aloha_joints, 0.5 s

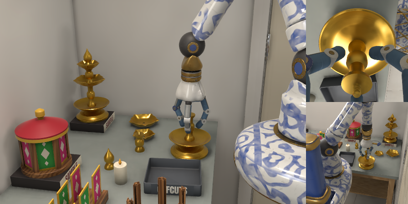R joints 60 32 40 131 -42 31 -136, 369 -149 94, 0 -1 -100, -86 51 -1, 38, tips 0 -27 146, 23 14 146, -24 13 147. Torso joints 537. Base. Camera 237 842 555, 23 -91 -36, -97 -24 -2
[1.056, 0.551, 0.697, 2.281, -0.734, 0.533, -2.381, 0.27, 0.000, -0.027, 0.146, 0.023, 0.014, 0.146, -0.024, 0.013, 0.147, 0.537, 0.000, 0.000, 0.000]

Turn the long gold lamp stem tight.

[1.059, 0.552, 0.697, 2.280, -0.731, 0.532, -2.387, 0.22, 0.000, -0.022, 0.147, 0.020, 0.012, 0.147, -0.020, 0.011, 0.147, 0.537, 0.000, 0.000, 0.000]
